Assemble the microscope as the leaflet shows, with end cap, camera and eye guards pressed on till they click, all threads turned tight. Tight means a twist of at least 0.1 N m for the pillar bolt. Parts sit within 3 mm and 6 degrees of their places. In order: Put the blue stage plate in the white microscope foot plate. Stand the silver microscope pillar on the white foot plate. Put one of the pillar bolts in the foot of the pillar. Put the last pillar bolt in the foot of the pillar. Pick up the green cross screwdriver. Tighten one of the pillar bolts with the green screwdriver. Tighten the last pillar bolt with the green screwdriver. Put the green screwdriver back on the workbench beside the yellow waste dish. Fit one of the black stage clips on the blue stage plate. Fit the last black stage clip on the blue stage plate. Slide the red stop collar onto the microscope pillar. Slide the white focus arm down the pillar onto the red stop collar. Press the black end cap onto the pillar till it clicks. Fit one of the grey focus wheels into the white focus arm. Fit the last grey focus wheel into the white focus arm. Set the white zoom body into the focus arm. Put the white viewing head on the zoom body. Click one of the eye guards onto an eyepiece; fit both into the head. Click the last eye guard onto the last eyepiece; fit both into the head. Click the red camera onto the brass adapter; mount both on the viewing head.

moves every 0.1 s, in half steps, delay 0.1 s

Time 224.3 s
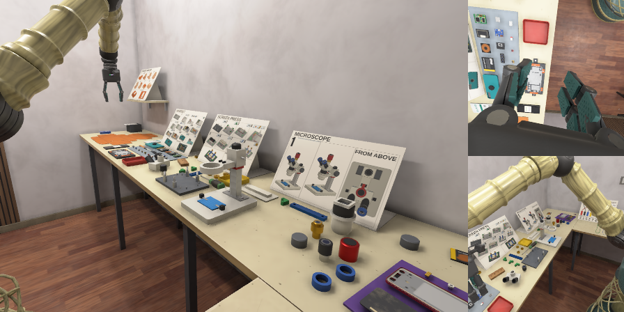C514 R343508582501600501413501451056e393419480

B466500500
B474500500
B483500500
hold
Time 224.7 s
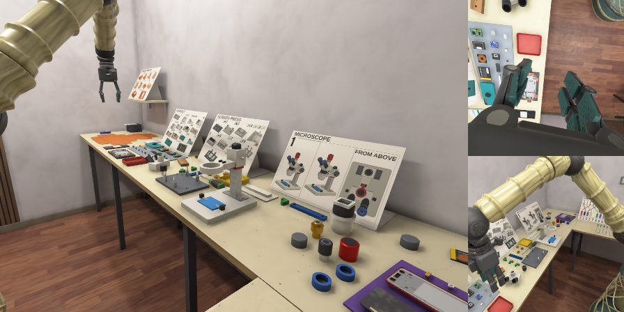C514 R346509569501600501413501451056e396419465

B498500495
B500500487
B501500478
R503496498 B501500468
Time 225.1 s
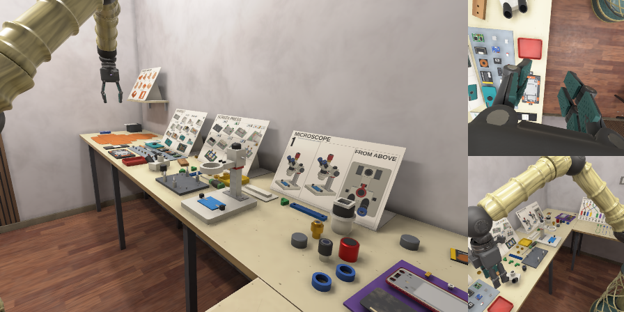C514 R351509567501600501412501453056e398419462

R502500499 B500500459
R503500498 B500500451
B501500444
R502498499 B501500436
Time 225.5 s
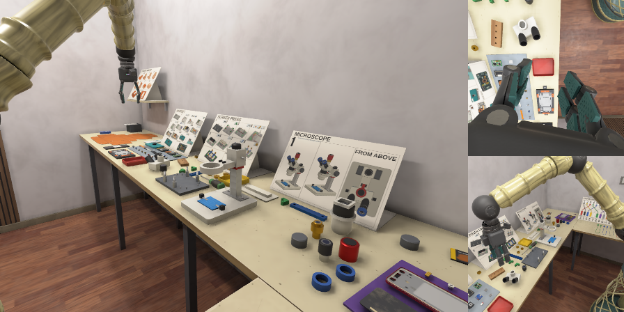C514 R379509559501600500406501465056e411419450

B500500431
B500500426
R500496497 B500500422
B500500419
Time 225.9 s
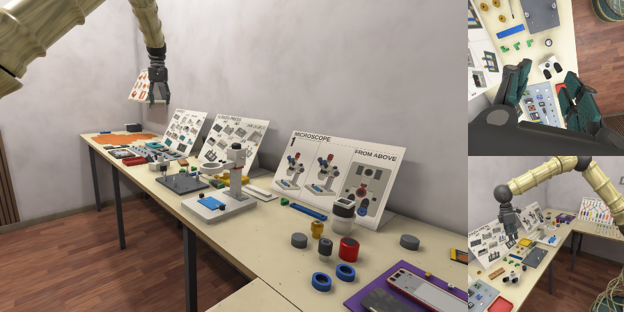C514 R422509539501600500401501486056e429419427

B500500418
B500500417
B500500419
B500500421
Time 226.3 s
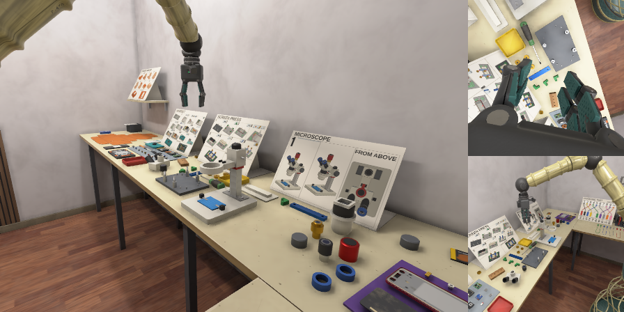C514 R464509506501600500401501510056e444419395

B500500424
B500500428
B500500434
B500500440
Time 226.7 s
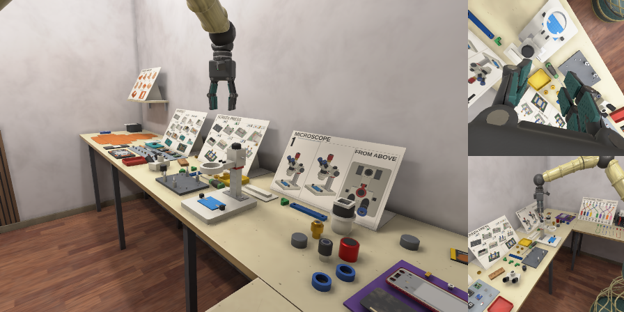C514 R495509467501600500405501532056e451419363

R497500502 B500500448
B500500455
B500500464
R498498504 B500500473
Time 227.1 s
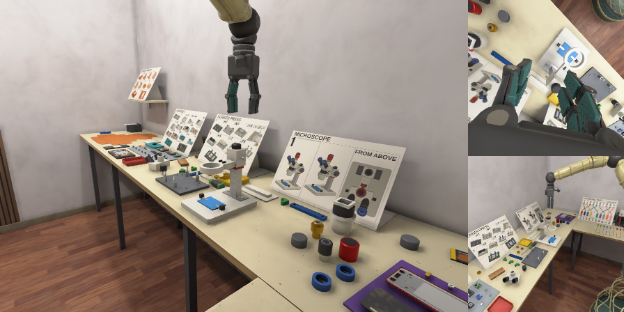C514 R510509438501600500411501546056e451419339

B500500483
R496500505 B500500493
hold
hold
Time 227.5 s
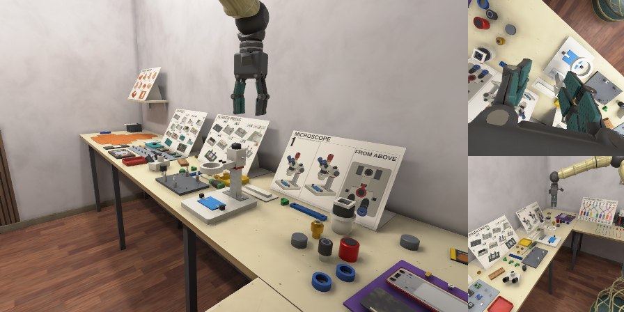C514 R513509429501600500413501549056e450419332

hold
hold
R514514495
R533530491
R562546479
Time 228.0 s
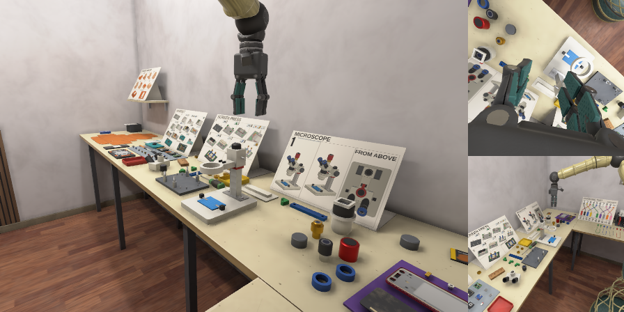C514 R514509429501600499413501549056e450420332

R586552471
R598554465502504496500e542548499
R600554463501512492500e537544500
R600554463503522480500e525530504
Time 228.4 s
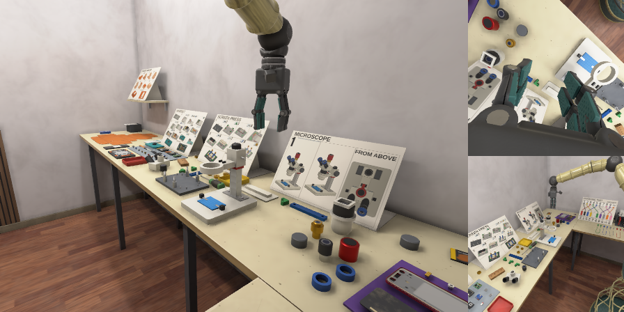C514 R531520424502600500414501550056e458428333

R601556462506534471500
R600556461509542466500
R600556463513546463500
R599558466517548460500
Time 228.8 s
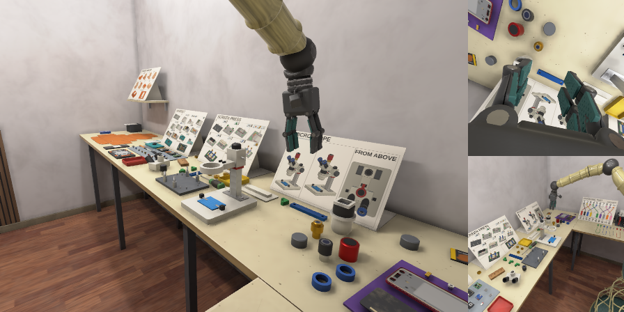C514 R553533415519598501429513569056e462433335

R601558468522548459500e497508542
R597556470525546459500e499514556
R596560469526544461500e497522580
R595564474530540463500
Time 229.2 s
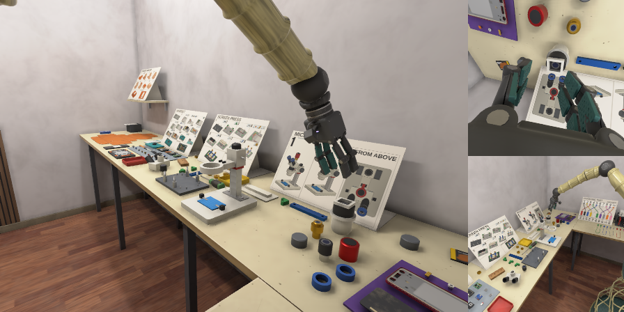C514 R575546407546589503462517591056e463436344

R595568477529534466500
R592570479524526472500
R589574482519520479500
R585578484512512486500
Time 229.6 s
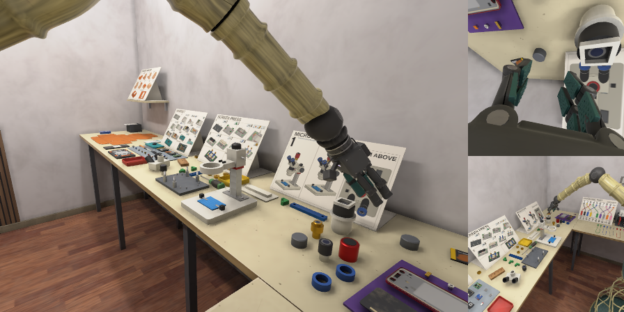C514 R595560401566575504489504599056e465448362

R577578490
R561562495
R540544497
R522520499
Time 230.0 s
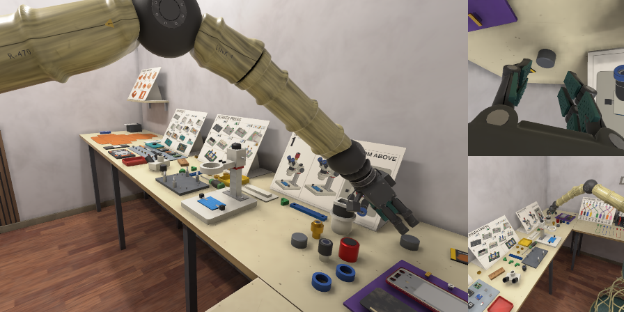C514 R612577398570572504494500600056e475471363

hold
R500498500
hold
hold
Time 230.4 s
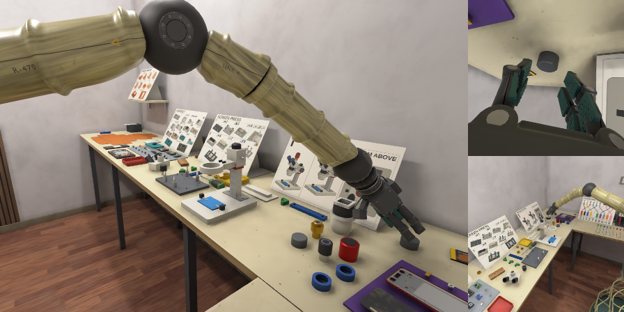C514 R615579398570571504494500600056e477476362

hold
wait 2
R500496500
hold
hold
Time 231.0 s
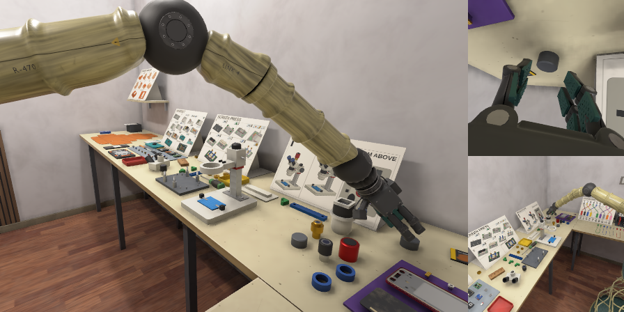C514 R615579398570571504494500600056e477476362

R498498501
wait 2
R508508501
R521520502497500500500
R531534502
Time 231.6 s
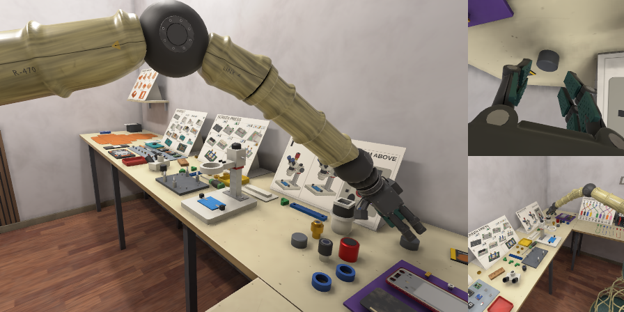C514 R616580398570571504494500600056e477477362

R533538501
R527528500
R517514500
R507504500
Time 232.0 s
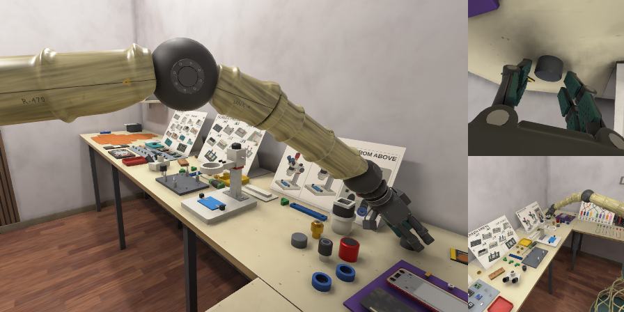C514 R623587398570571503494501600056e481491360

hold
hold
hold
R498498501500500500472
hold
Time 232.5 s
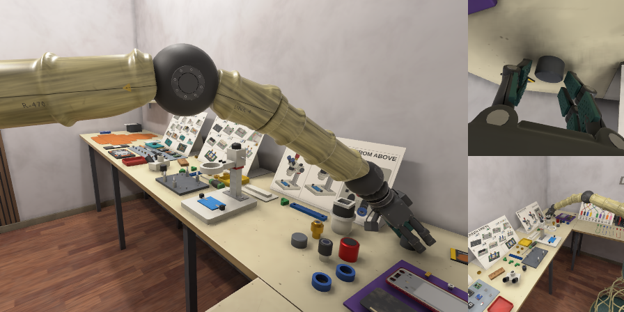C514 R623588398570571504494501600056e481493360

hold
hold
hold
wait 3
R498480501
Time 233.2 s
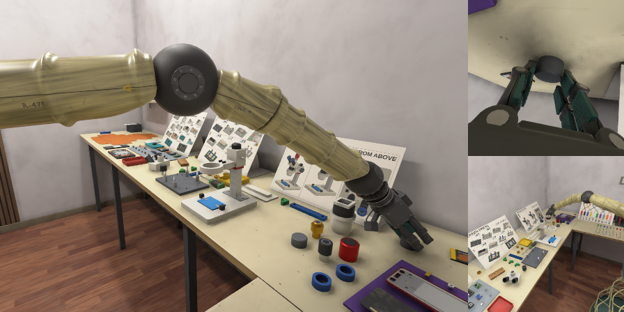C514 R623588398570571504494501600040e481493359

R494458505497498500500e497466492
R476440518490494500500
R455434531483490500500
R437424546474484502500
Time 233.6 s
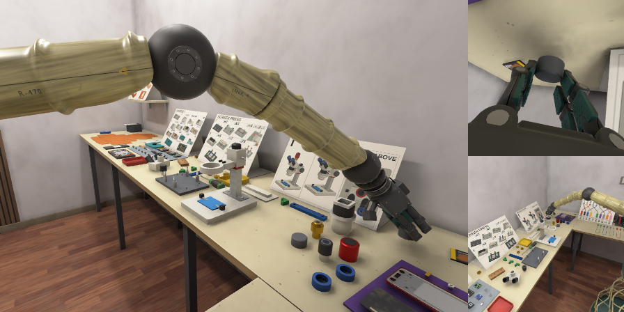C514 R620579400570571503491505599040e480486359

R424418556467480502500
R419416562462478503500
R418422568459476505500
R416434575456474508500e453436537
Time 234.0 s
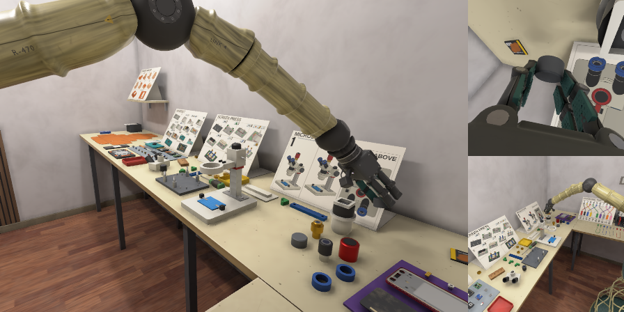C514 R605562412570572497475528593040e470465369

R411446578456472508500e454446539
R409458582454470509500e453458545
R404466586453470510500e454468549
R401476588452468513500
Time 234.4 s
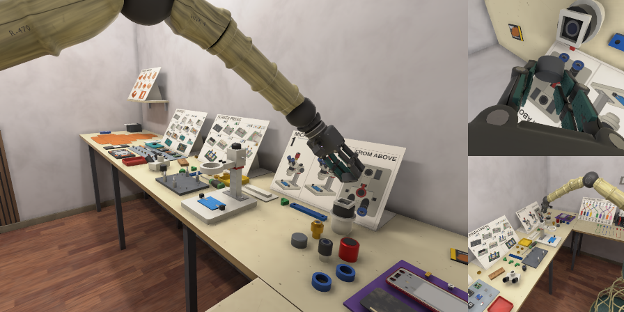C514 R587552429567573487455554571040e460453378

R401484588452468513500
R401488588452466516500
R401492585451466519500
R402494583451466519500e467508547
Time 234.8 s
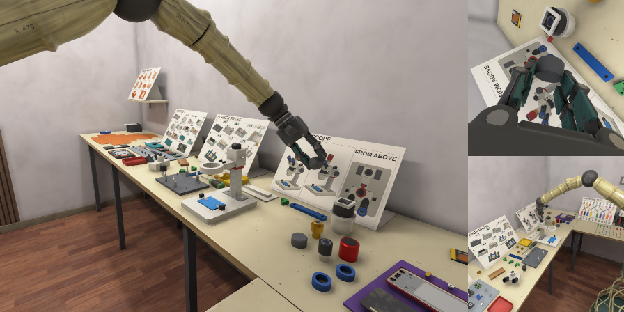C514 R566548448564574478435567536040e450449390

R402498583453468520500e469514548
R402498583454468522500e466520552
R400498587455468523500e466526555
R399500585457468522500e464530556
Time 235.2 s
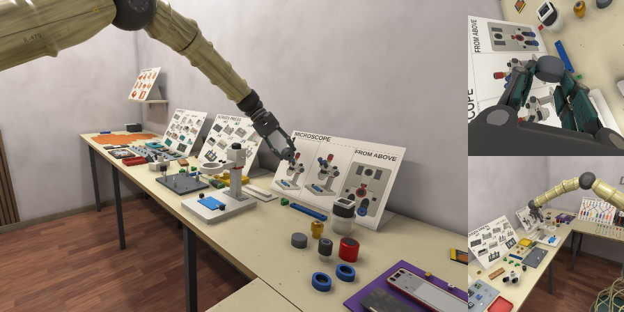C514 R546547466559574467421561496040e443450400

R399502585458468524500e463534557
R399506582461470524500e463538555
R398506578463472525500
R392512560465474523500
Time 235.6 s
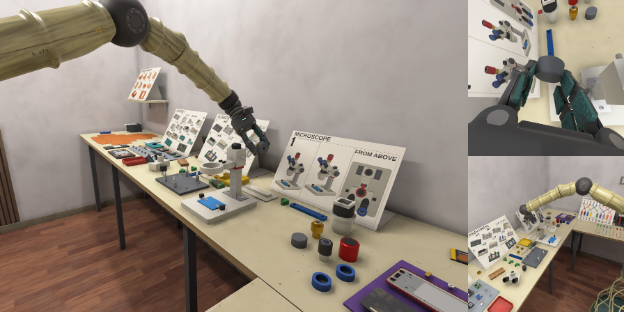C514 R525548484554573458417540461040e436457412

R385514540468474524500
R380518509471476521500
R381520484474480522500e467460499
R399518465479484518500e480456490
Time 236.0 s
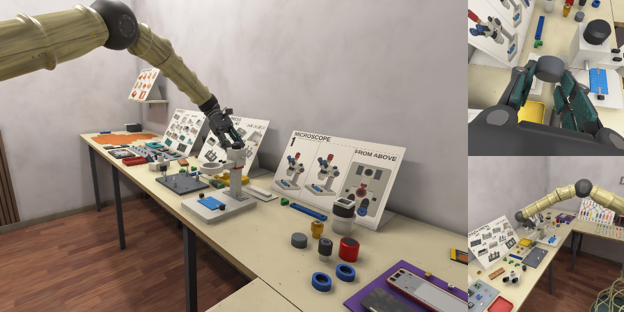C514 R500551490551571452422515439040e426458420

R427516462484488515500
R468510467492494509500
R500504473496500505500
R513500480
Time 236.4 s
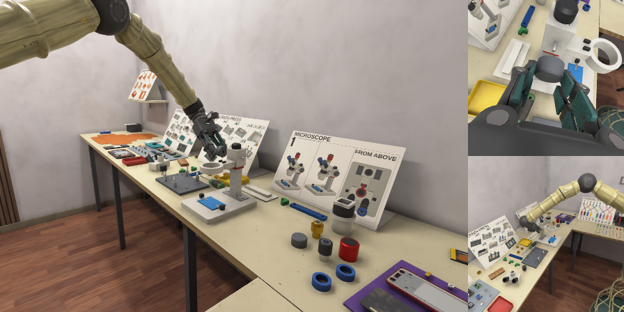C514 R487554483549570449427502432040e422450418

hold
R502498499
R500498500
hold
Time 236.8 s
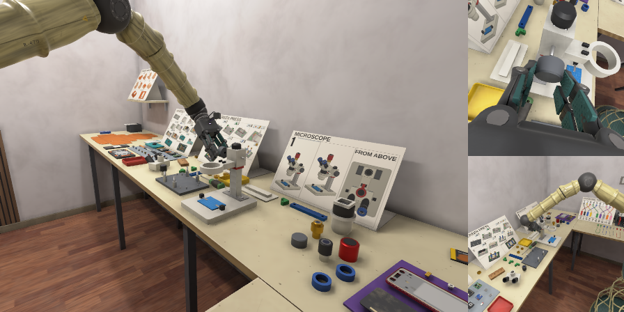C514 R489554482548571448426501433040e424449416

hold
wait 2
R499500498
hold
R500500500
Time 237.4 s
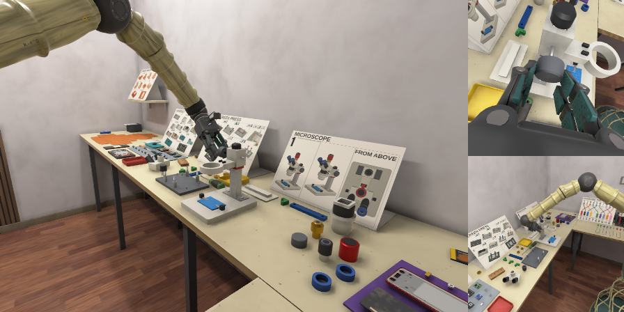C514 R489554481548571448426501433040e424449416

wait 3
R504500499
R508500497
R508500497
R506498495
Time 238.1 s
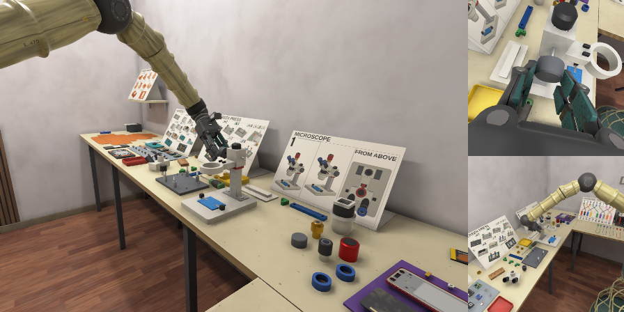C514 R490554481548571448426501433040e424449416

R508498491
R512500486
R509500488
hold
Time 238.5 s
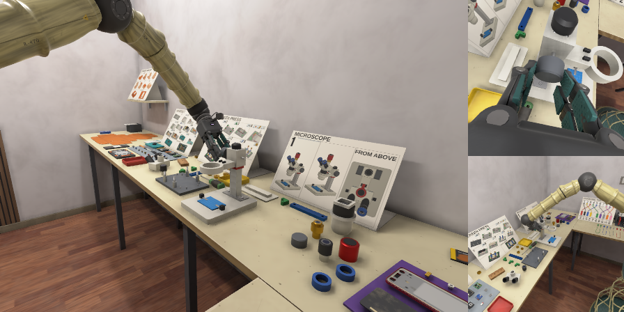C514 R492554479548571448426501433040e425449415

hold
hold
R505500494
R512500486
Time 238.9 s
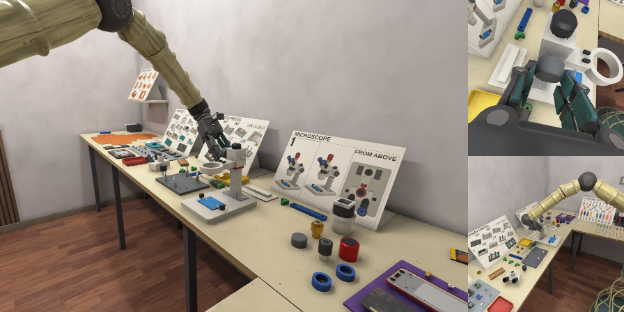C514 R492554479548571448426501433040e425448415

R514498485
R510498487
R505498494
hold
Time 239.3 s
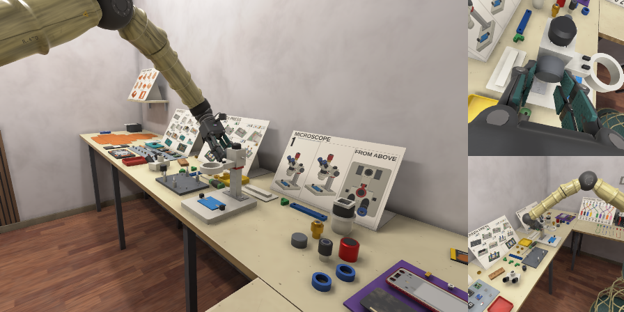C514 R495554476548571448426501433040e427447413

R502498499
hold
R502500499499500498512
R500500500
R498500501500500500500
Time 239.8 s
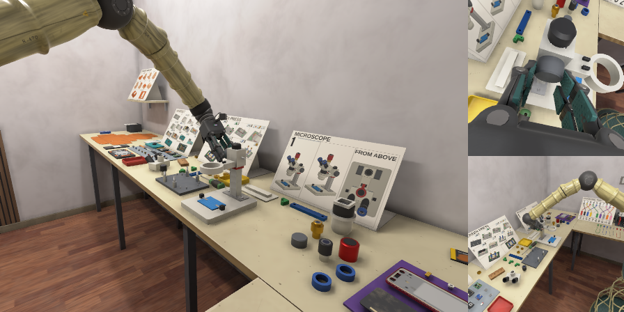C514 R495554476548571448426501433044e426447413

hold
hold
R490484510
R483470517e493492500
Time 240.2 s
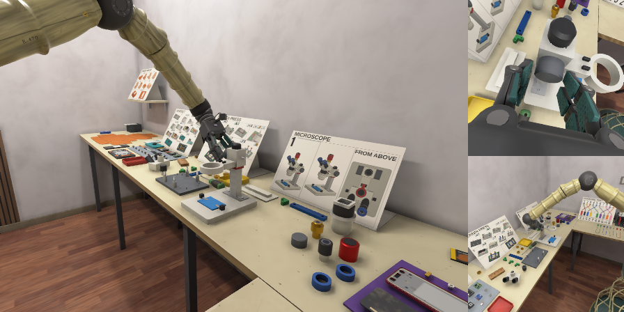C514 R495554476548571448426501433052e426448413

R488458511e494484492
R504450492500502500504e500476483
R526432468500504500500e507460465
R544418448500506500500
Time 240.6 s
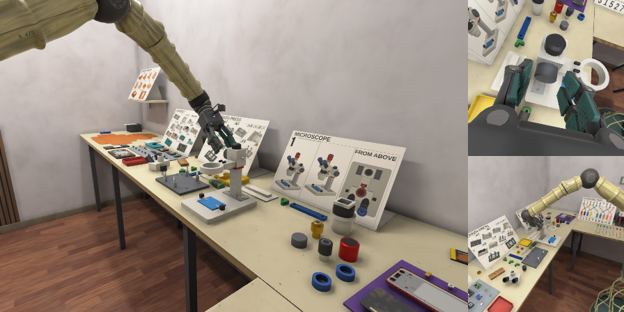C514 R494544476548570448425501434056e425444412

R556418434500506500500
R561434425500508500500
R565470417498508501500e536474444
R564508415498508501500e543492451
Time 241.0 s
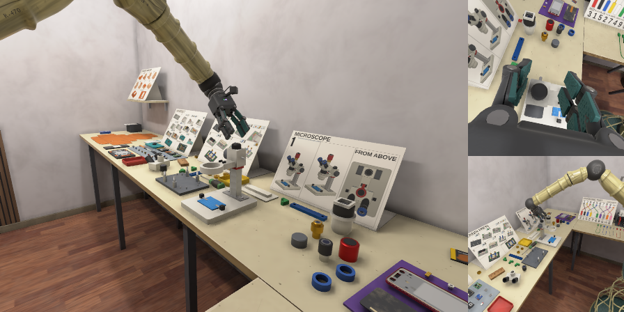C514 R506529462545571446422502437056e428434400

R566542414500508500500e545506459
R561564415500508500500e546518468
R556574418498508501500e547526475
R556580418500508500500e548530477
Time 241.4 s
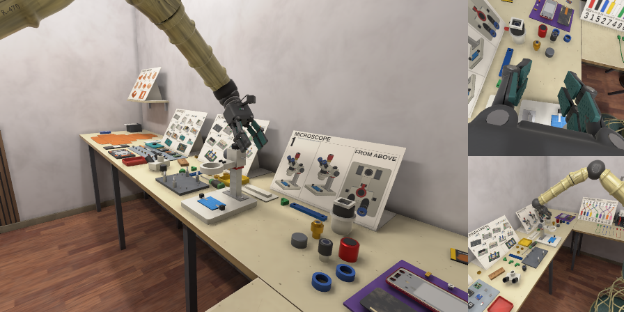C514 R519539443541571443419501442056e438434391

R555582420500508500500e546532478
R552584419500508500500e546538478
R550584420e546540478
R549584421500504500500e543540478
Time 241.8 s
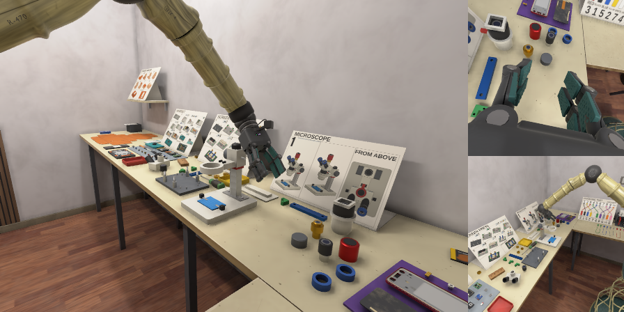C514 R531557425537571440415500447056e448441386

R550584420e543542478
R547582425e542542479
R536564441e531532482
R523544458e520524487
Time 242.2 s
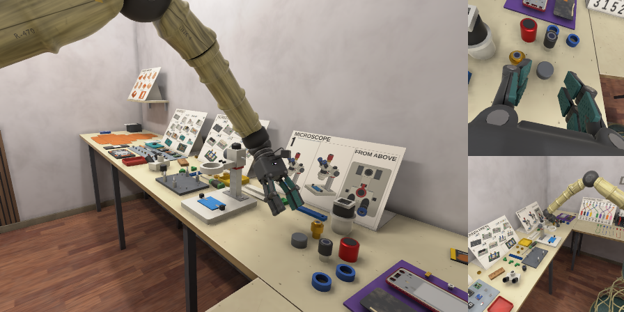C514 R541575408536571439414500449056e457451381

R513522478e510512493
R504508492e505506496
Re502500499
R499500498
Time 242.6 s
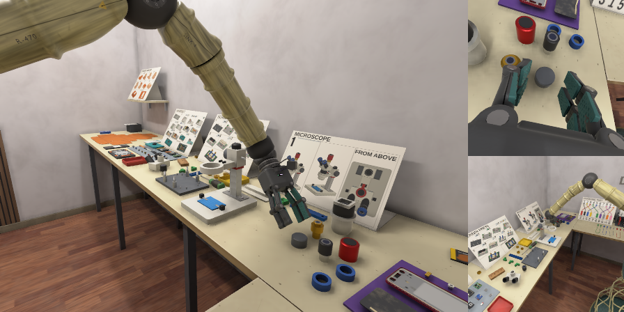C514 R544579404536571440414500448056e460454379

hold
hold
R504510492
R509520481497500500500
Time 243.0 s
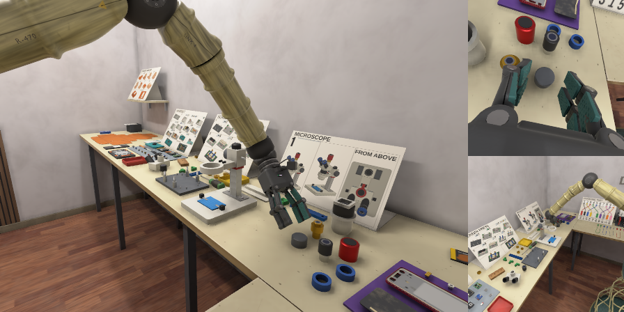C514 R544580404537571440414500448056e461454379

R514532472
R519534471
R514528475
R508518484
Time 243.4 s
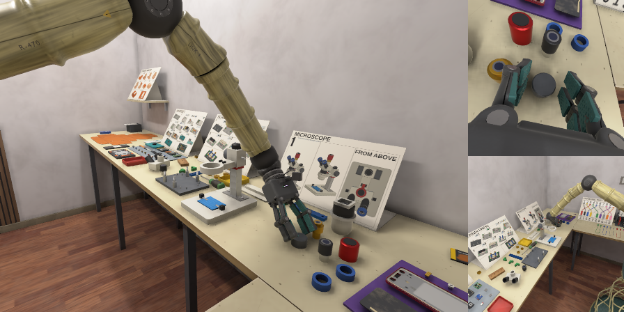C514 R547586398536570439414499448056e463458379

R504506495502498499500
R502500499
hold
hold
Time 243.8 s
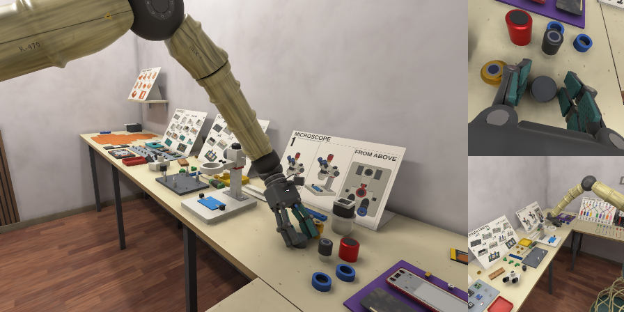C514 R548588396537570439415500448056e464459378

R500498500500500500472
hold
hold
hold
hold
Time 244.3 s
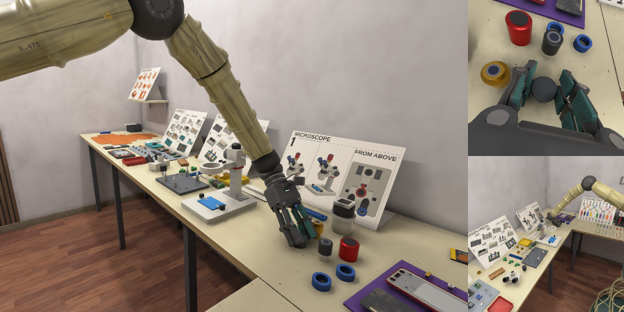C514 R548588396537570439415500448040e464459378

hold
R498480501501500502500e501486484
R496456505506500505500e502470469
R489436523519500519500e508454434
R478430541533498531500e519454401
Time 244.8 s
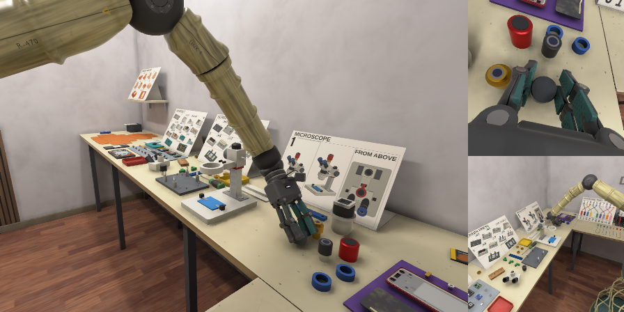C514 R548584397536572441415500448040e464456375

R473430555545498541500
R471434561553496548500
R468444568557494550500
R467454569557494547500
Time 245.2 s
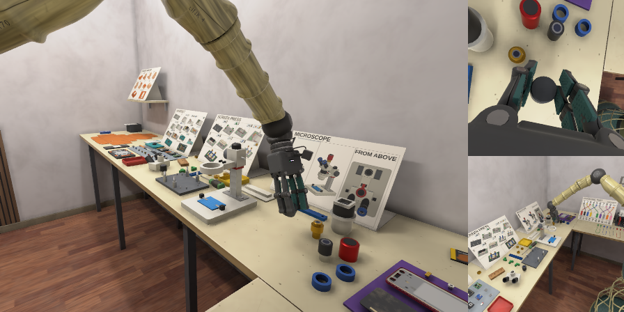C514 R543569408514593466417493445040e469449352

R464464569559496546500
R461468571561496545500e544568405
R459472575562496544500e543582416
R456474578563496541500
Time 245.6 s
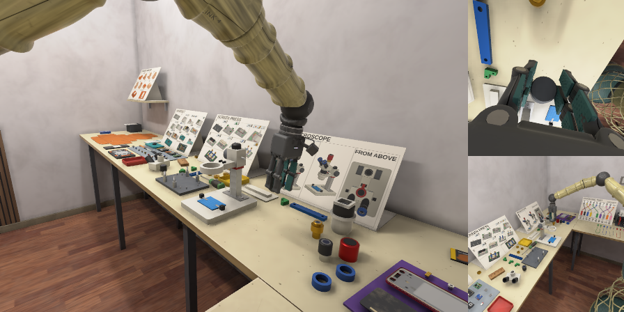C514 R535561424483598508422492438040e477458331

R449472582561496539500
R445472583558496534500
R453482567541498525500
R466492545521500512500
